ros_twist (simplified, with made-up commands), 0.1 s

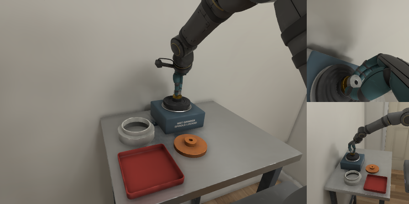R 592 -48 134, -2 2 -100, 85 -53 -3, 23, tips 15 22 104, 17 58 105, 3 57 104. Base. Camera 25 270 374, 85 -33 -41, -35 -94 2

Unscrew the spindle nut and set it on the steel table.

twist: {linear: {x: 0.000, y: 0.000, z: 0.000}, angular: {x: -0.02, y: 0.01, z: 1.75}}
gripper: {position: 0.008}
thumb: {thumb_x: 0.000, thumb_y: 0.000, thumb_z: 0.000}
index: {index_x: 0.000, index_y: 0.000, index_z: 0.000}
middle: {middle_x: 0.000, middle_y: 0.000, middle_z: 0.000}
cmd_vel: {linear: {x: 0.000, y: 0.000}, angular: {z: 0.00}}
